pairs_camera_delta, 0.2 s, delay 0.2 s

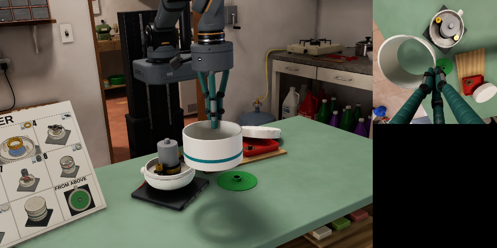R 71 -4 884, 6 94 32, -78 -15 60, 7. Camera 499, -6 -94 -33

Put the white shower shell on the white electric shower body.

position x=-77 y=-59 z=+45 rotation rx=+0.9 ry=+2.0 rz=+1.0 grip=-7
